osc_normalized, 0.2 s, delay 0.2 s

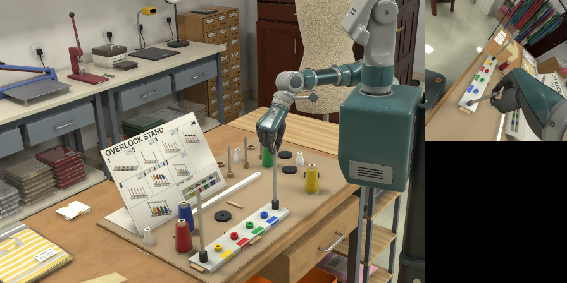R 380 -150 244, 1 0 -100, 25 97 0, 2, tips 13 34 124, 16 58 125, 7 44 70, -10 41 62, -22 40 56. Base. Camera -174 1250 941, 44 -80 -40, -89 -46 -6

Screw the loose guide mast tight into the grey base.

[0.001, 0.000, 0.003, 0.004, 0.002, 0.001, 0.85, -0.006, 0.004, 0.002, 0.007, 0.002, -0.001, 0.000, 0.000, 0.000, 0.000, 0.000, 0.000, 0.000, 0.000, 0.000, 0.000, 0.000, 0.000]
